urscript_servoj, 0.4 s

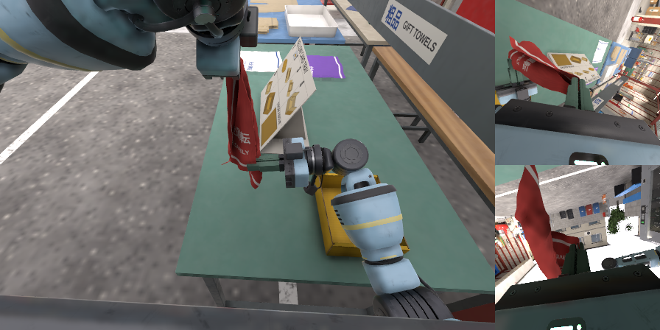R joints 43 5 -15 92 86 -79 119, 489 9 1008, 1 99 -16, -100 1 -1, 2. L joints 119 21 -74 111 -122 102 -9, 516 51 1243, 76 0 -65, 65 0 76, 2. Torso joints 477. Base. Camera 143 4 1395, 66 3 -75, 5 -100 0
servoj([0.7578, 0.0946, -0.2678, 1.6107, 1.5042, -1.3724, 2.0762]) # right
rq_move(251) # right
servoj([2.0747, 0.3750, -1.2889, 1.9352, -2.1344, 1.7792, -0.1601]) # left
rq_move(251) # left
set_torso([0.477])
set_base([0.000, 0.000, 0.0000])

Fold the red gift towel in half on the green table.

servoj([0.8020, 0.1978, -0.2778, 1.7383, 1.4186, -1.4648, 2.2055]) # right
rq_move(255) # right
servoj([2.0952, 0.4674, -1.3007, 1.9721, -1.9938, 1.7297, -0.1657]) # left
rq_move(255) # left
set_base([0.000, 0.000, -0.0001])
